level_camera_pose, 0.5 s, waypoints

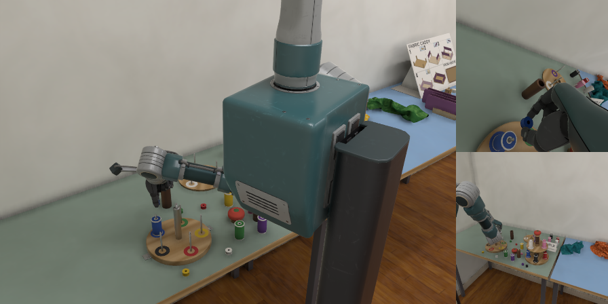R -221 760 1041, 0 100 0, -6 0 100, 7, tips 15 31 124, 16 61 125, 7 45 64, -10 42 57, -22 41 52. Base. Camera 885, 0 50 87, 100 1 0
R445690510500600500494500600007t500500500i500500500m500500500r500500500l500500500 B500500500

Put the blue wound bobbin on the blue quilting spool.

R444692504500600499478501597000t500504499i500495498m500499501l500500501
